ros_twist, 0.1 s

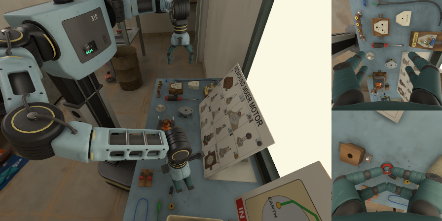R 537 -265 48, 0 0 -100, 64 -77 0, 14, tips 19 -15 108, 19 16 108, -19 5 108, -19 -6 109. L 403 228 251, 0 0 -100, 97 25 0, 90, tips 19 53 131, 19 -53 131, -19 -53 131, -19 53 131. Base. Camera 611 -478 619, -29 65 -70, 94 34 -7

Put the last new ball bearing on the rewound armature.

right_twist: {linear: {x: -0.117, y: 0.145, z: 0.144}, angular: {x: 0.00, y: 0.08, z: 0.42}}
right_gripper: {position: 0.000}
right_thumb: {thumb_x: 0.000, thumb_y: 0.000, thumb_z: 0.000}
right_index: {index_x: 0.000, index_y: 0.000, index_z: 0.000}
right_middle: {middle_x: 0.000, middle_y: 0.000, middle_z: 0.000}
right_ring: {ring_x: 0.000, ring_y: 0.000, ring_z: 0.000}
left_twist: {linear: {x: 0.000, y: 0.000, z: 0.000}, angular: {x: 0.00, y: 0.00, z: 0.00}}
left_gripper: {position: 0.090}
left_thumb: {thumb_x: 0.000, thumb_y: 0.000, thumb_z: 0.000}
left_index: {index_x: 0.000, index_y: 0.000, index_z: 0.000}
left_middle: {middle_x: 0.000, middle_y: 0.000, middle_z: 0.000}
left_ring: {ring_x: 0.000, ring_y: 0.000, ring_z: 0.000}
cmd_vel: {linear: {x: 0.000, y: 0.000}, angular: {z: 0.00}}
